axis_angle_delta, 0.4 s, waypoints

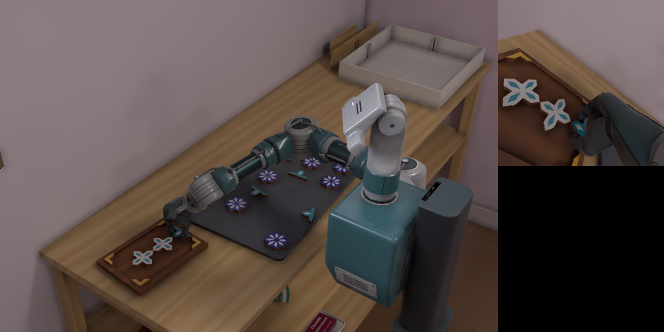R 604 69 869, 2 0 -100, 99 -10 2, 18, tips 15 24 124, 15 70 126, 7 44 67, -10 42 59, -22 41 53. Base. Camera -396 1088 2091, 48 -66 -58, -81 -59 0

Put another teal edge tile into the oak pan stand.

position: -0.1 -0.5 1.5; rotation: 0.07 -0.40 -0.91 0.7; gripper: 1.9; thumb: 0.0 -0.1 0.0; index: 0.0 0.1 0.0; middle: 0.0 0.0 0.5; ring: 0.0 0.0 0.5; little: 0.1 -0.1 0.5
base: 0.0 0.0 0.0
